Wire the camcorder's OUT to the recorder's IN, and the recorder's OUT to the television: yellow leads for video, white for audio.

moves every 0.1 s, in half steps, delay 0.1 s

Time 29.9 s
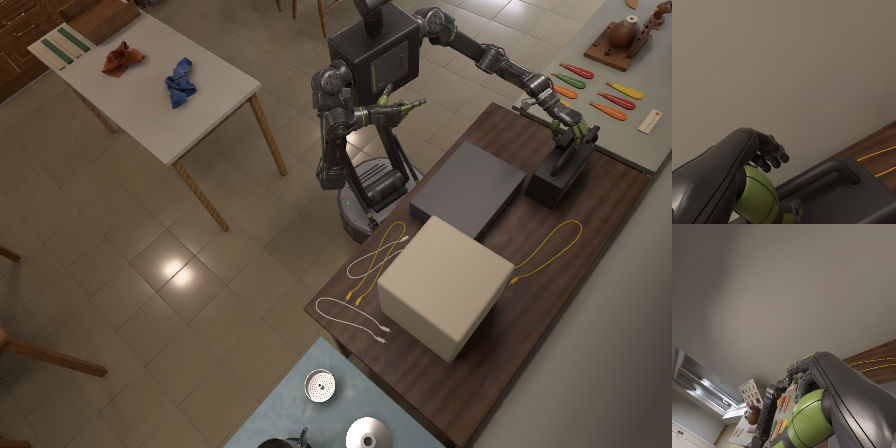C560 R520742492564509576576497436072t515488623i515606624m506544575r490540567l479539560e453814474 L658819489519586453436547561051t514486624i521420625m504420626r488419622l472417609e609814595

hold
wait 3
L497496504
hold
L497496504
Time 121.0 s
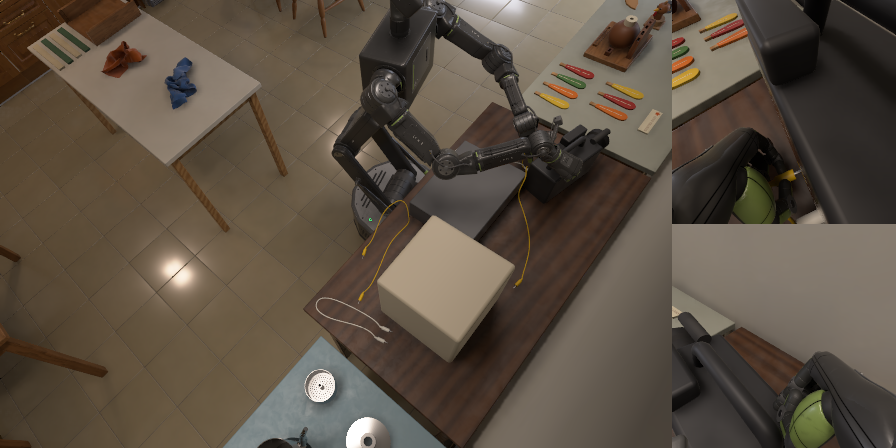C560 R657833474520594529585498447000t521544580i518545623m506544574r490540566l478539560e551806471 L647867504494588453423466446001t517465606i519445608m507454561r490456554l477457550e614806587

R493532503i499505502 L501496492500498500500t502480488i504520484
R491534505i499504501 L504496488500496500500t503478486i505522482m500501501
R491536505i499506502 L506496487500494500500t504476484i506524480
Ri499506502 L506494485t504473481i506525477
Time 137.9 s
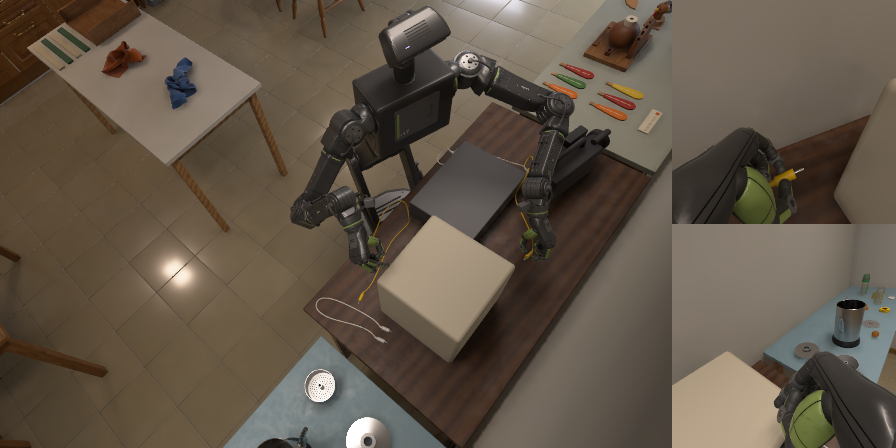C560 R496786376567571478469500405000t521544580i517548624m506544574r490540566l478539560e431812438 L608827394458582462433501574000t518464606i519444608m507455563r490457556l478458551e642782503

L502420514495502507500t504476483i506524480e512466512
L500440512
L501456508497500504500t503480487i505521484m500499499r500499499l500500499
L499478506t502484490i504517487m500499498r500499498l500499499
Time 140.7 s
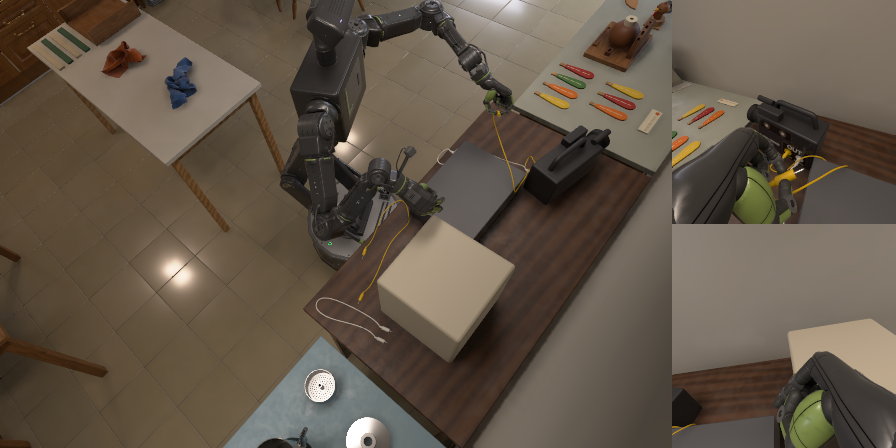C560 R542786430561571535549500413000t521544580i517548624m506544574r490540566l478539560e453812423 L602809527500579438400500501001t518465606i519444608m507454562r490457555l478458550e542776629

B477491540
B482493530
B488495521
B494497512
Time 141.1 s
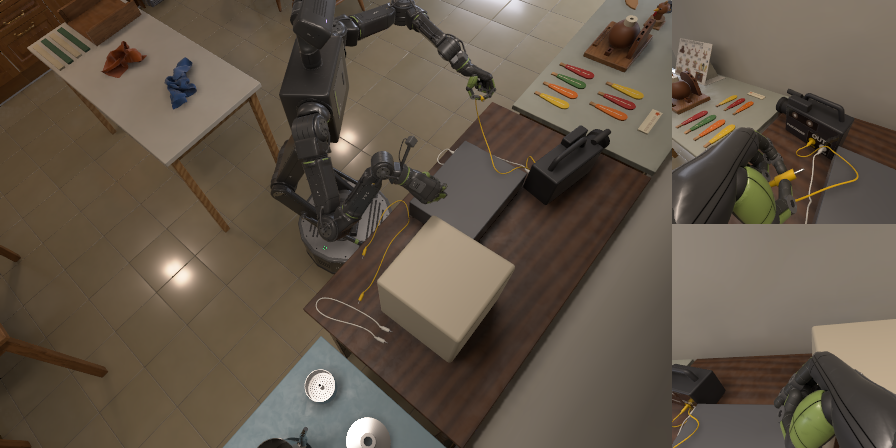C560 R544786439557571541559500419000t521544580i517548624m506544574r490540566l478539560e456812423 L592809543507579439401500489001t518465606i519444608m507454562r490457555l478458550e524776636

hold
hold
hold
hold
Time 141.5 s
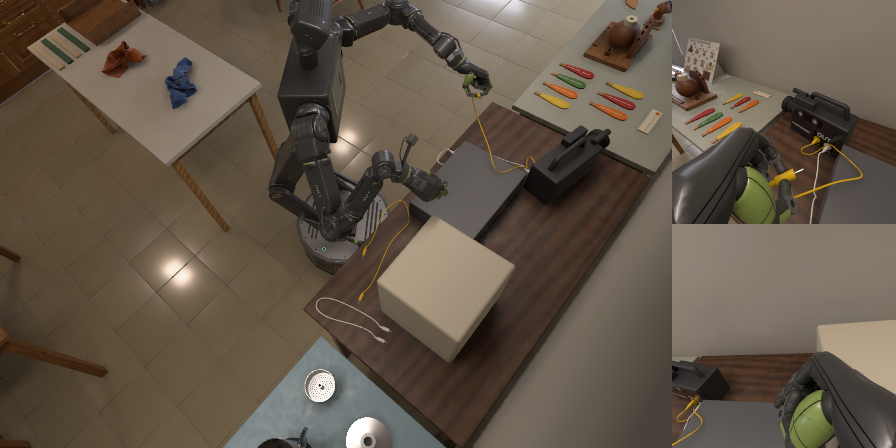C560 R545787440556571542560500420000t521544580i517548624m506544574r490540566l478539560e456812423 L592809544507579439401500488001t518465606i519444608m507454562r490457555l478458550e523776637

hold
hold
hold
hold
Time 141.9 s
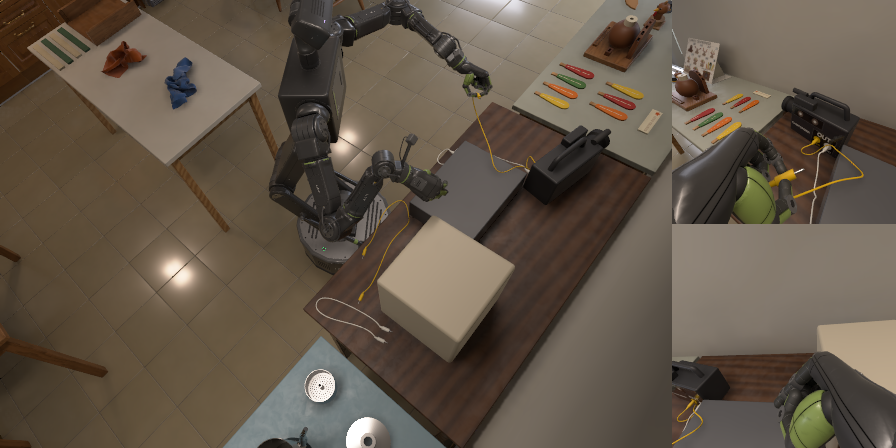C560 R544786440556571542560500420000t521544580i517548624m506544574r490540566l478539560e456812423 L591809544508579439401500488001t518465606i519444608m507454562r490457555l478458550e523776637

hold
hold
R499510522496500499500
R501524545490500501500
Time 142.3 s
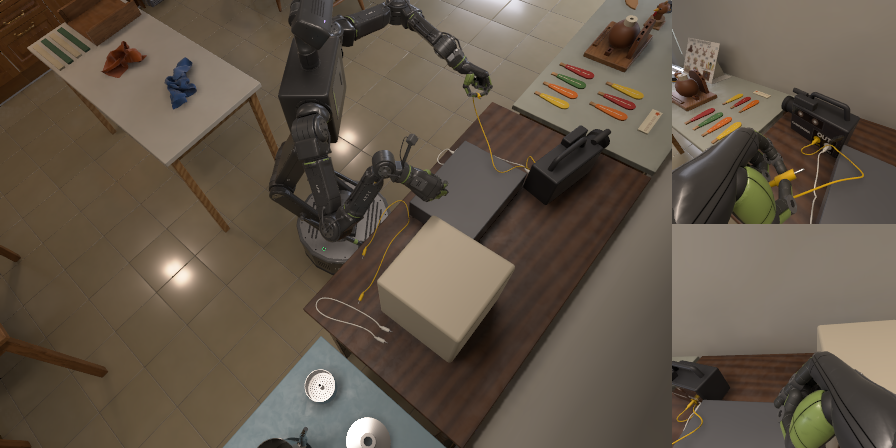C560 R544787441557571542560500420000t521544580i517548624m506544574r490540566l478539560e456812423 L592809544507579439401500488001t518465606i519444608m507454562r490457555l478458550e523776637

R504536565486500500500
R506544580484500500500
R507552592480502501500
R508556598478502501500
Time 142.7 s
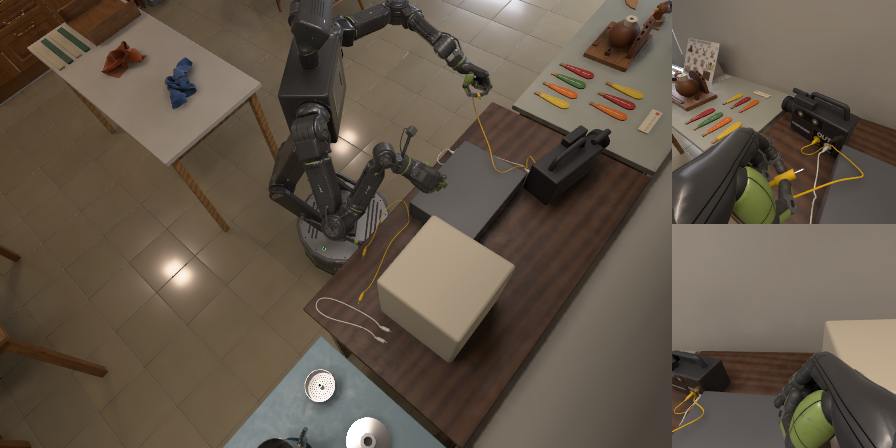C560 R546796455556576533560491420000t521544580i517548624m506544574r490540566l478539560e460817428 L591809544507579439401500488001t518465606i519444608m507454562r490457555l478458550e523776637

R507558600480502501500
R507560602480502501500
R507560602478502501500
R507560600478502501500e542528569
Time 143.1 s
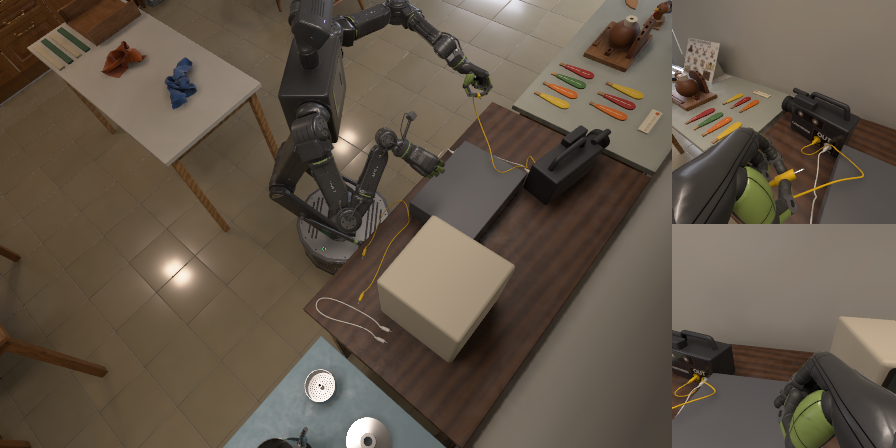C560 R548810477556580520558478421000t521544580i517548624m506544574r490540566l478539560e469825442 L591809544507579439401500488001t518465606i519444608m507454562r490457555l478458550e523776637

R507558600478504501500e540524573
R508558598478504501500e532528584
R507560600478504501500e506540606
R507562600480504501500e491542618
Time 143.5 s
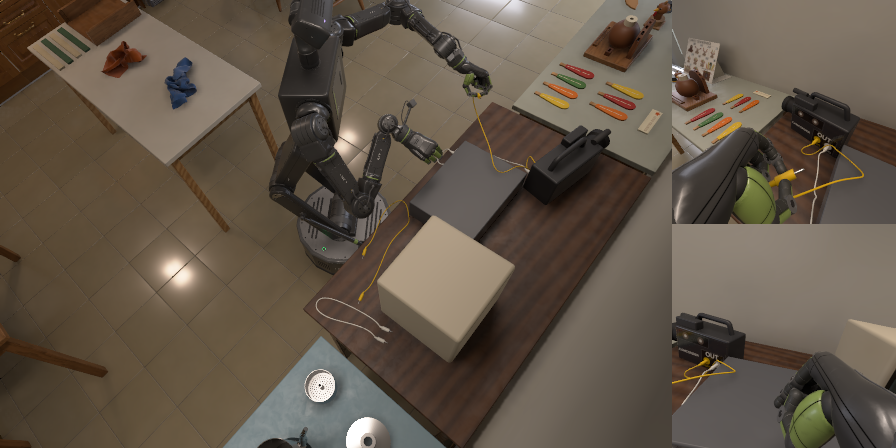C560 R550823498556583503556465424000t521544580i517548624m506544574r490540566l478539560e475832462 L592809545507579439401500488001t518465606i519444608m507454562r490457555l478458550e523776637

R508562596480504499500 Lt501488494i503514490m500501501r500500501
R511568587480504499500
R519582561488504500500
R525596536494502499500
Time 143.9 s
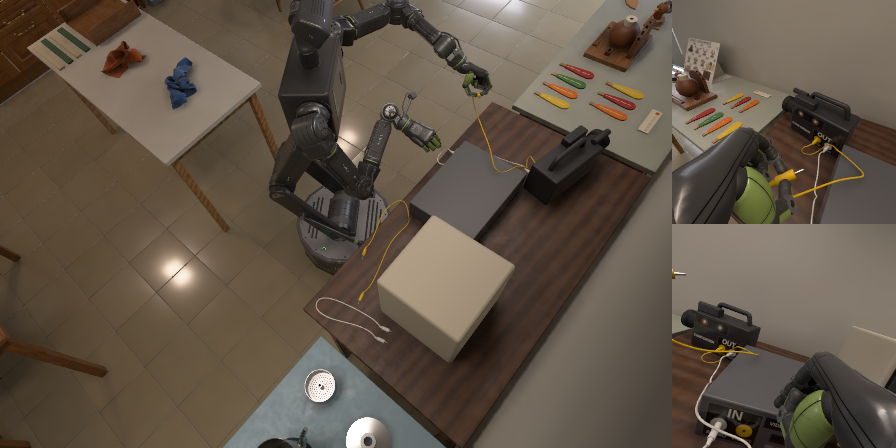C560 R553838519556582489553454429000t521544580i517548624m506544574r490540566l478539560e475836480 L591809545507579439401500488000t517465606i519444608m507455563r490457556l478458551e523776637

R524596514e496502514
R520588503e506498501
R513570496e507498497
R503552496e502500500
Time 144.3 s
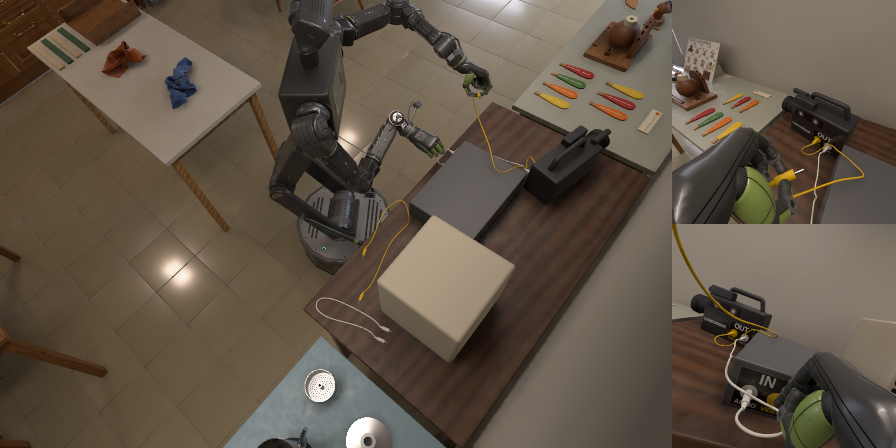C560 R559859522556582487552453429000t521544580i517548624m506544574r490540566l478539560e475836482 L592809545507579439401500488000t517465606i519444608m507455563r490457556l478458551e523776637

R499534496e497500504
R498522498e497500504
R498518498
R498516502
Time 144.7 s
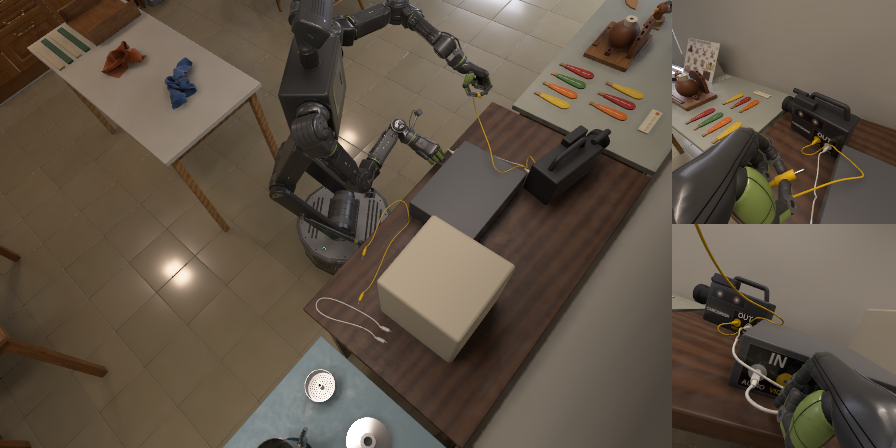C560 R559866522556582487552453429000t521544580i517548624m506544574r490540566l478539560e474836483 L591809545507579439401500488000t517465606i519444608m507455563r490457556l478458551e523776637

R490508513500496502500
R482500524500492502500
R479498529502490500500
R479498529502490500500
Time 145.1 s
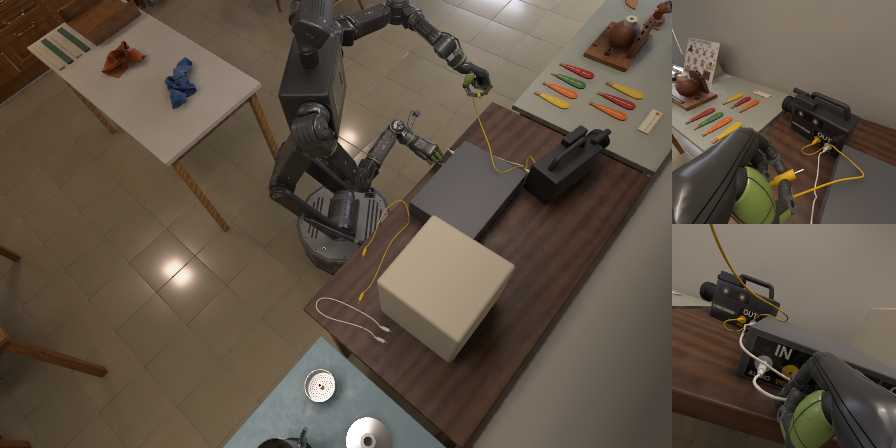C560 R557868526556582489555453431000t521544580i517548624m506544574r490540566l478539560e473837484 L592809545507579439401500488000t517465606i519444608m507455563r490457556l478458551e523776637

R481498532502488500500
R485498532502488500500i500499500
R493498533502488502500i500498500
R499498534502486502500
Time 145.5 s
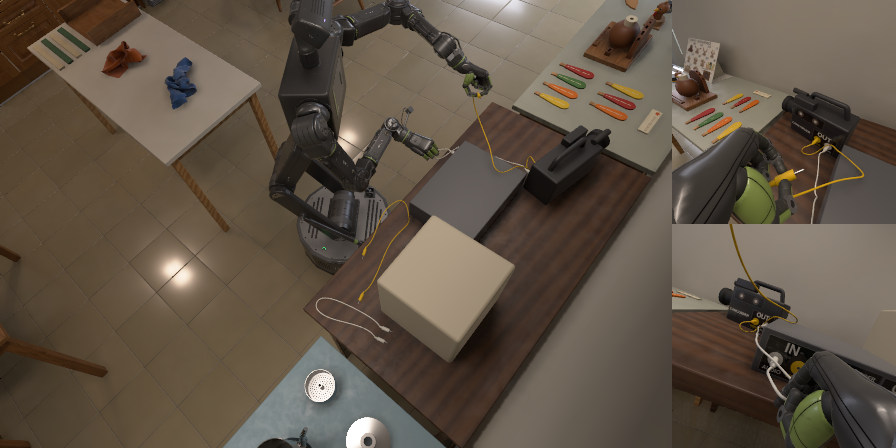C560 R554868533556583495561454435000t521544580i517549625m506544574r490540566l478539560e471837486 L591809545507579439401500488000t517465606i519444608m507455563r490457556l478458551e523776637

R509498532502484502500
R518498529502484500500i500498499e524490502
R530496531502482500500i500498499e545480497
R541496534502480502500e562470493
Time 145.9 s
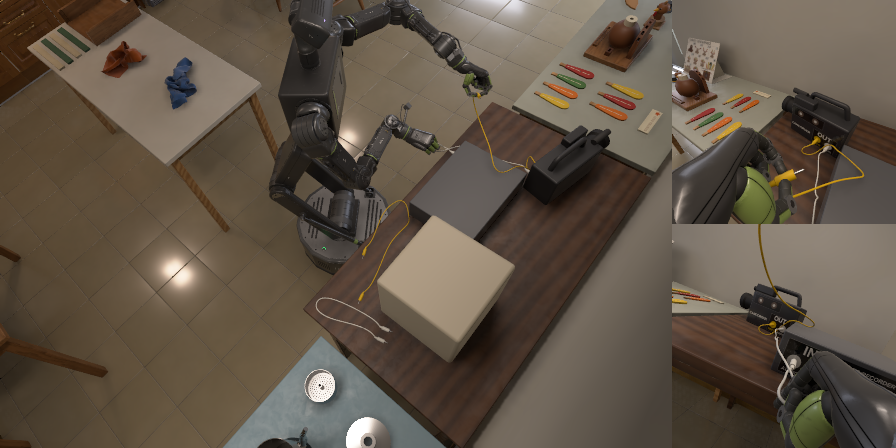C560 R557869541555583503569456443000t521544580i517546624m506544574r490540566l478539560e477835486 L591809545507579439401500488000t517465606i519444608m507455563r490457556l478458551e523776637

R552496528502478502500t500501500e568462492
R556496520504478503500e558464492
R547496513504482503500e537476495
R539498510502486502500
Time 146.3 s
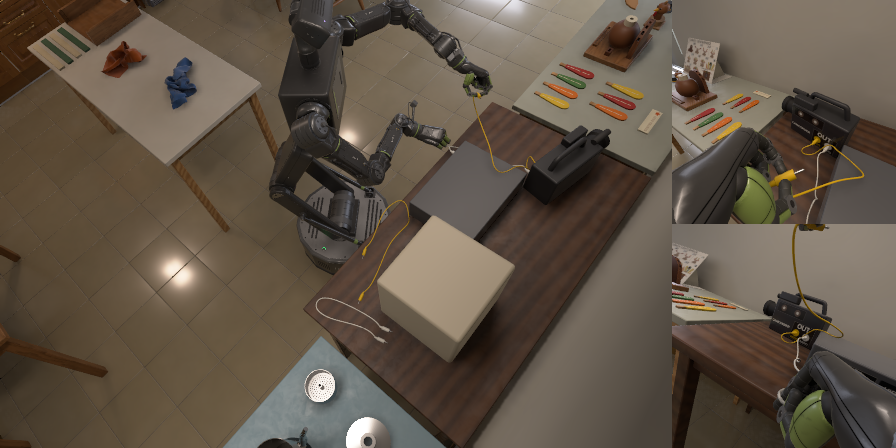C560 R569868547553584512578458454000t521544580i518545624m506544574r490540566l478539560e489828484 L592809545507579439401500488000t517465606i519444608m507455563r490457556l478458551e523776637

R535496507502488502500i500501501
R533492509502488500500i500502501
R517474509i500502501r500500501
R501448510
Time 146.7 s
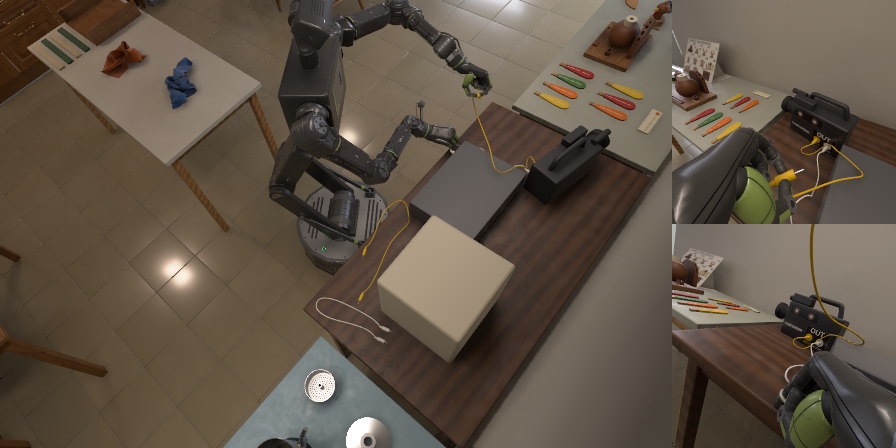C560 R576868546551585516582459459000t521544580i517548625m506544574r490540565l478539560e491826483 L591809544507579439401500488000t517465606i519444608m507455563r490457556l478458551e523776637

R491424507
R482404501
R468396487500502498500
R452394473501506496500i500502501
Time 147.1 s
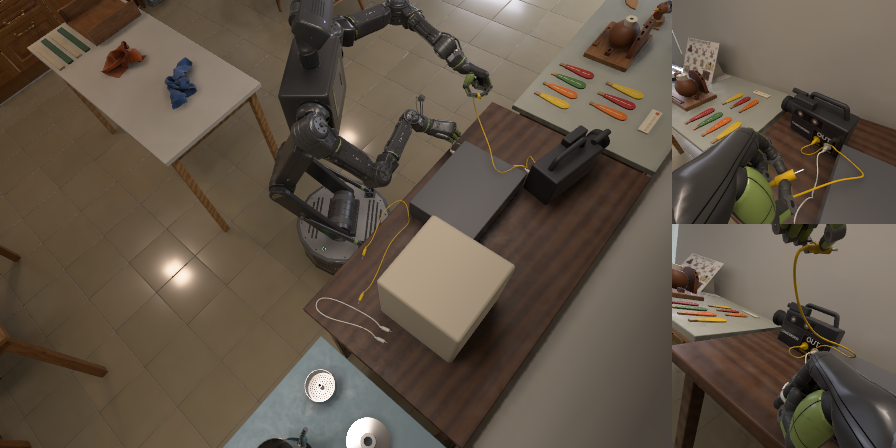C560 R573854544550585516582460459000t521544580i517547624m506544574r490540566l478539560e491826477 L592809544507579439401500488000t517465606i519444608m507455563r490457556l478458551e523776637

R438404456499510496500e490500458
R430414441499512494500e485502451
R426428424501516494500e476504446
R430436415503518496500e470504443
